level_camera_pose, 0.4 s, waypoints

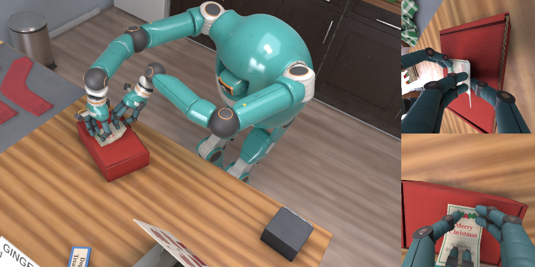R -231 1036 934, -1 100 -7, -75 3 66, 25, tips 0 -22 145, 12 21 146, -12 20 146. L -168 1022 977, -49 82 -28, 71 57 42, 0, tips 0 9 144, 12 -9 146, -12 -7 145. Base. Camera 1128, 9 72 68, 99 -12 0
R442759484499600493425503566025t500500500i500500500m500500500 L458756494451582472571557542000t500500500i500500500m500500500 B500500500

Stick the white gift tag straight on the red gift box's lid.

R442761483499600493425504566028i500501500m500504503 L458756494451582472570557543030t500519501i500488501m500487501
